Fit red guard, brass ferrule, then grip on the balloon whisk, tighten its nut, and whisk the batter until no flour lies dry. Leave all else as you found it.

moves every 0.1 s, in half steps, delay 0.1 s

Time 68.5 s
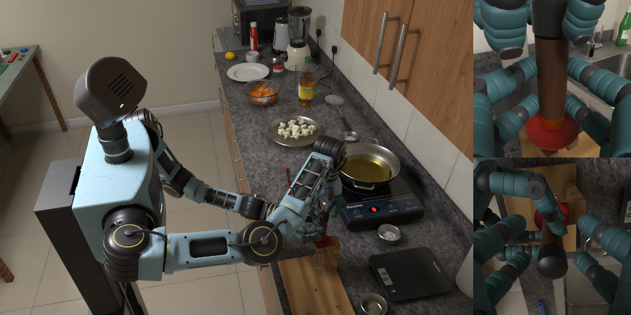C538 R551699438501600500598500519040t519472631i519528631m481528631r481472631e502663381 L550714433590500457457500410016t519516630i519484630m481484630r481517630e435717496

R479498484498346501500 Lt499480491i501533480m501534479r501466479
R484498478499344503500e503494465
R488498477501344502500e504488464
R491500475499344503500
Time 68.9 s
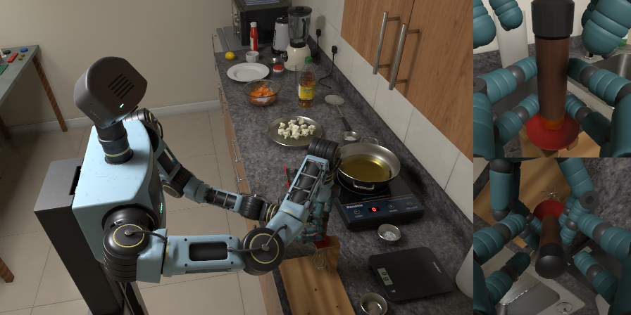C538 R547699435501600500549500587040t519472631i519528631m481528631r481472631e503664376 L550714433590500456456500410016t518516630i519484630m481484630r481517630e435717496

R498500475500346500500
R505500477500346500500
R509498478500344500500
R512498481498344501500
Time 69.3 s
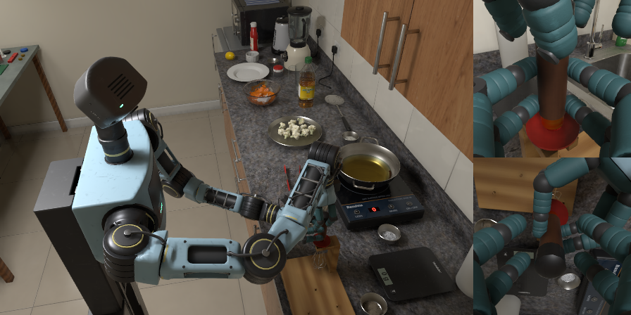C538 R547699431501600500464500593040t519472631i519528631m481528631r481472631e503662370 L550714433590500457457500410016t518516630i519484630m481484630r481517630e435717496

R516498486500344500500
R520500491500344500500
R521500495499344498500
R521498499499354498500t500503499i500496499m500496499r500504499e503478514
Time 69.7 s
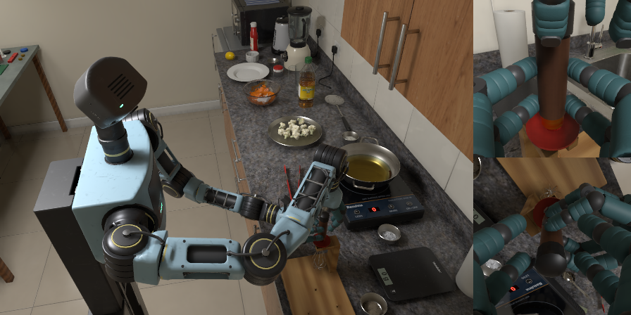C538 R550699429500600501405499531040t519472631i519528631m481528631r481472631e504660369 L550714433590500457457500410016t518516630i519484630m481484630r481517630e435717496

R518498502499370498500t500511497i500485496m500485496r500515496e503476516
R512498504500402500500t500505500i500490500m500490500r500510500e502484518
R506498504500442500500t500503501i500497501m500498501r500503501e500490511
Rt500502501i500499501m500504501r500496501
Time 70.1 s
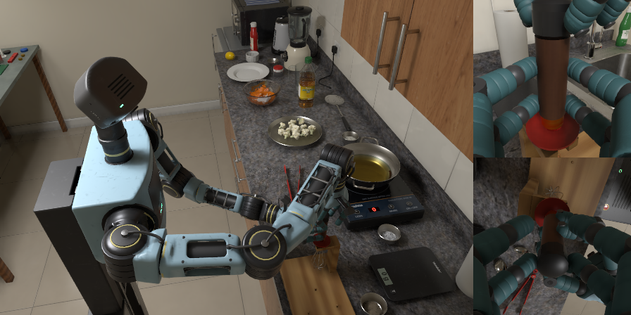C538 R553699429499600500409500458023t519479630i519519629m481520630r481480630e504657371 L550714433590500457457500410016t518516630i519484630m481484630r481517630e435717496

Rt500502500i500501500m500500501r500500501
Rt500510497i500484495m500483495r500517495
Rt500519491i500470485m500467485r500533485
Rt500524487i500464477m500460476r500539476
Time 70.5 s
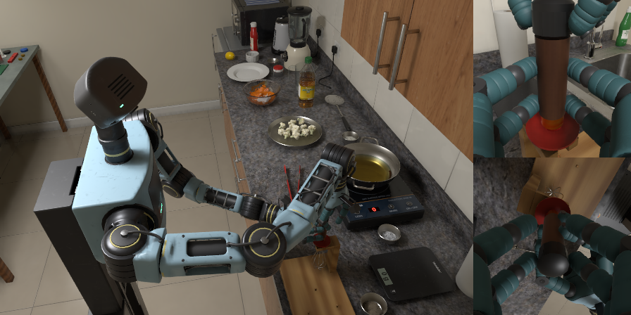C538 R554699429499600500415500448018t519482630i519516630m481520631r481481631e504656372 L550714433590500457457500410016t518516630i519484630m481484630r481517630e435717496

Rt500493503i500512504m500498500r500500501
R497498499t500490505i500516507
hold
Rm500496500
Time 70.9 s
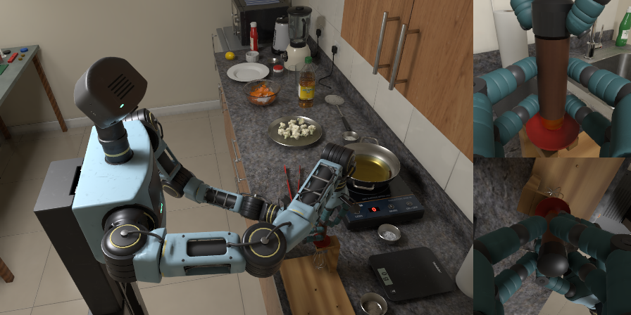C538 R554699429499600500415500448007t519486629i519510628m481520631r481481632e504656372 L550714433590500457457500410016t518516630i519484630m481484630r481517630e435717496

Rr500503499
Rm500495499
Rm500494499
Rr500504499
Rm500494498
R496500499499516498500m500493498
R490500497499546498500r500505498
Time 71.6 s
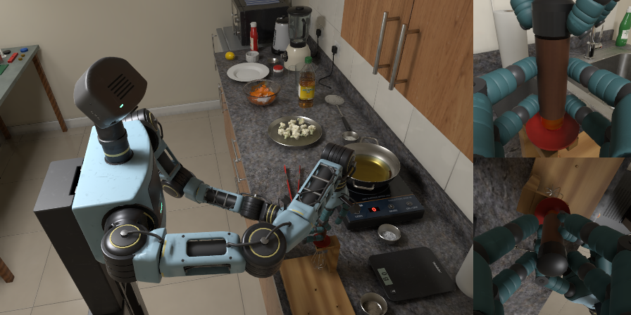C538 R554699429499600500415500448019t519482631i519517631m481520632r481480632e504656372 L550714433590500457457500410016t518516630i519484630m481484630r481517630e435717496

R486500496500584500500m500493498
R480500497500618500500m500492498r500506498
R477500500500640500500t500501500
R474500505500652500500m500492497
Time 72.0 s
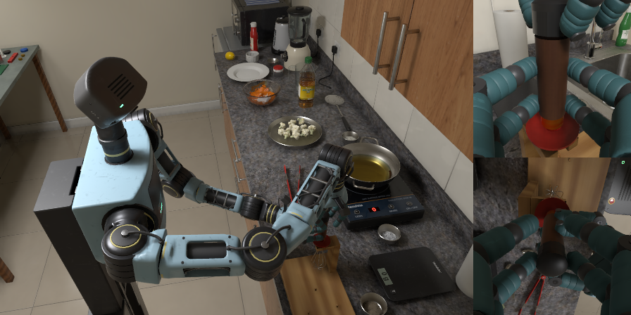C538 R552699428500600500400500493019t519482631i519518631m481519632r481480631e504658369 L550714433590500457457500410016t518516630i519484630m481484630r481517630e435717496

R475500509500656500500m500492497r500507498
R477500514500656500500m500491497
R481500517500656500500r500508498e499512515
R485500522501656502500e498508520
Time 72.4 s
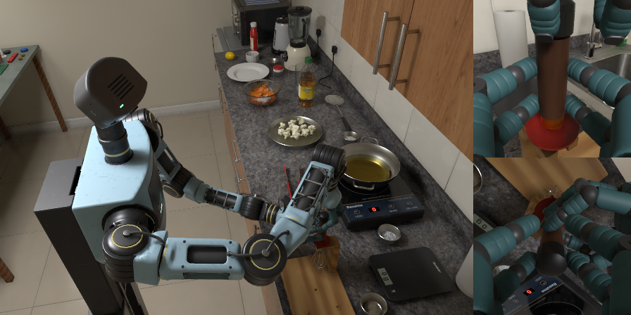C538 R548699429501600500423501564018t519483631i519518631m481519631r481480631e504661369 L550714433590500456456500410016t518516630i519484630m481484630r481517630e435717496

R490500525502656499500r500509497e500504523
R494500525502656499500m500491497
R500500523500656500500r500510497
R506500523500654500500
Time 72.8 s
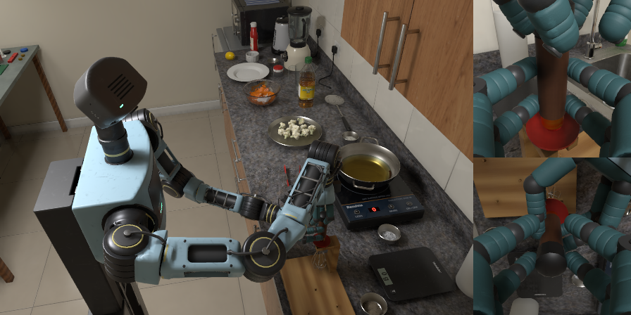C538 R547699433501600500501500600018t519483631i519518631m481519631r481480631e503662373 L550714433590500457457500410016t518516630i519484630m481484630r481517630e435717496

R510500522500654500500m500490497r500511497
R515500518502656499500
R517500513502656499500
R520500508502656499500r500512497
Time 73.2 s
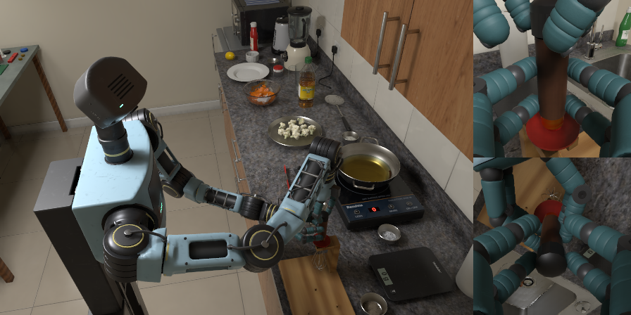C538 R548699437500600499577501564018t519483631i519518631m481519631r481480631e503663379 L550714433590500457457500410016t518516630i519484630m481484630r481517630e435717496

R522500503500656500500
R523500498499656498500e497492522
R521500493499656498500m500489496r500513496
R519500489499656498500
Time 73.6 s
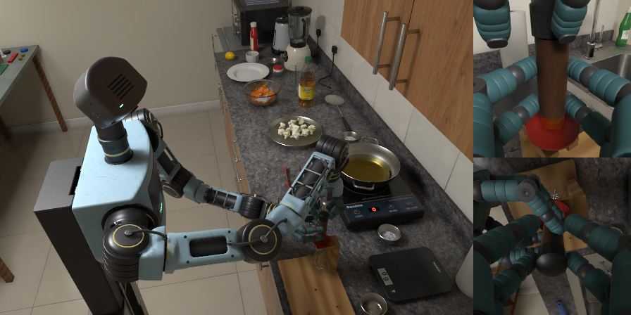C538 R552699437499600499598501481018t519483631i519518631m481519631r481481632e502663384 L550714433590500457457500410016t518516630i519484630m481484630r481517630e435717496

R516500484501654497500
R512500481499654498500m500488496r500513496
R507500478499646498500
R503500480500630500500m500487496
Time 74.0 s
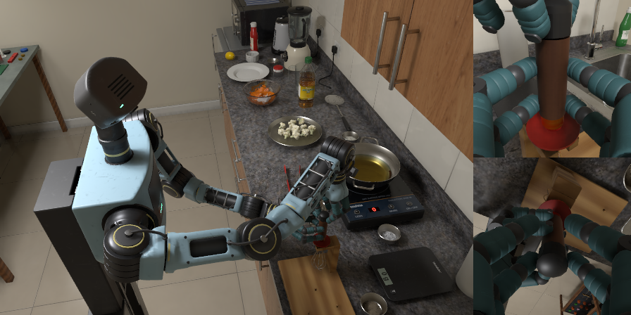C538 R555699435499600500548500412018t519483631i519518631m481519631r481481632e502664385 L550714433590500457457500410016t518516630i519484630m481484630r481517630e435717496

R500500483500598500500r500513495
R499500490500558500500
Rm500486495
Rr500513495
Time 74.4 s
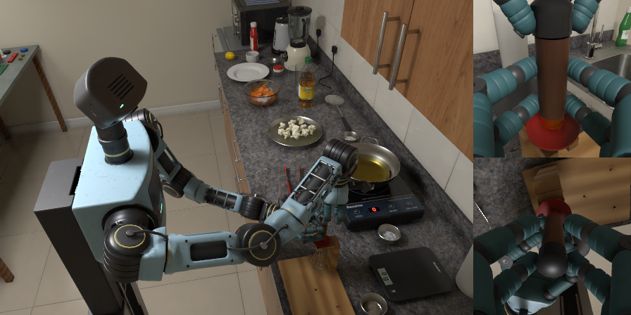C538 R556699432499600500489500401018t519483631i519518631m481519631r481482631e501666384 L550714433590500457457500410016t518516630i519484630m481484630r481517630e435717496

R498500501499502498500t500491500i500509500m500495497r500504497
Rm500497497r500502497
Rm500498497r500501497
Rt500497500m500498498r500500498
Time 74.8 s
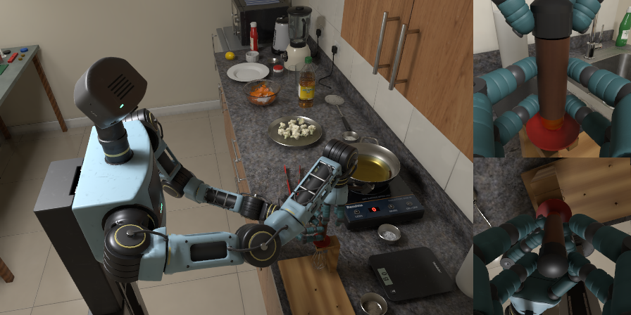C538 R556699432499600500485500401030t519476631i519523631m481520631r481481630e501666384 L550714433590500457457500410016t518516630i519484630m481484630r481517630e435717496

R497498499m500499499r500498499
Rm500500499r500497500
R498498501500484500500t500498500i500502500m500503500r500495501e502490499
R498498507500454500500m500504500r500494502
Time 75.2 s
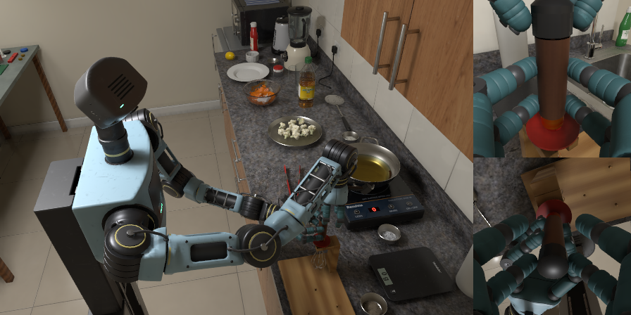C538 R556699432500600500486500401036t519474631i519526631m481522629r481479629e501666384 L550714433590500457457500410016t518516630i519484630m481484630r481517630e435717496

R496498514500416500500m500504501r500494502 Lt501479491m499534479
R494498519500382500500m500504501
R488498521500360500500m500504501
R484498521500350500500
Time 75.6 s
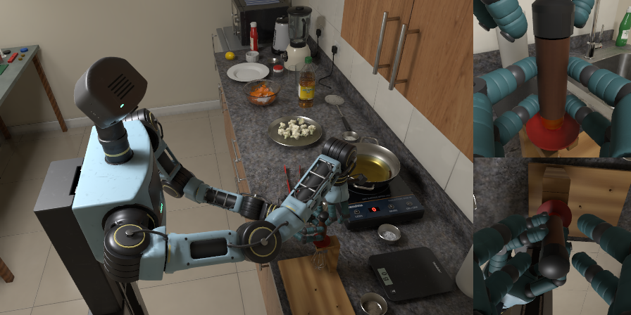C538 R556699435500600500533500406040t519472631i519528631m481526630r481473631e501664384 L550714433590500457457500410016t519516630i519484630m481484630r481517630e435717496

R481500517500346500500e503488497
R479500512500346500500m500501501
R475500509500344500500
R473500503501344502500
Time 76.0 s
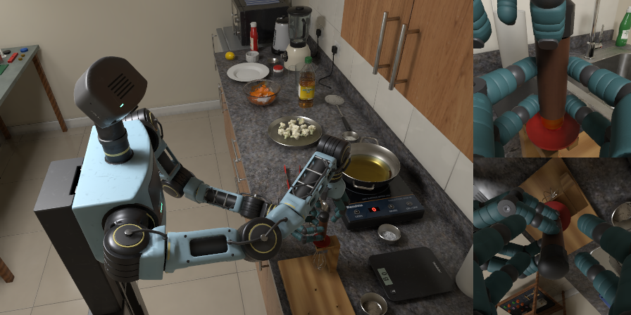C538 R553699437500600499593499464040t519472631i519528631m481528631r481472631e502663384 L550714433590500457457500410016t519516630i519484630m481484630r481517630e435717496

R473500497501344502500
R474498492501346502500
R476498487500346500500
R479498484498346501500e503494467
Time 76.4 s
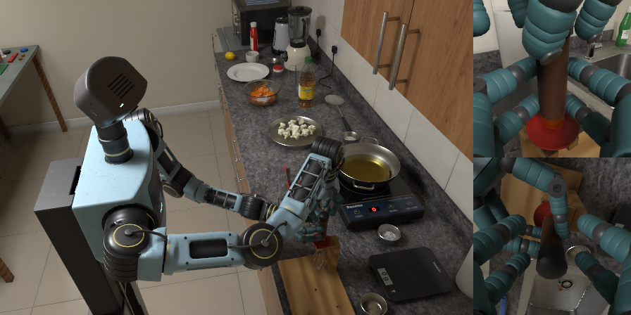C538 R549699437500600500587500549040t519472631i519528631m481529631r481472631e502664380 L550714433590500457457500410016t519516630i519484630m481484630r481517630e435716496

R483500481498344501500e505488466
R488500477498344501500
R493500475500344500500
R498500475501344502500
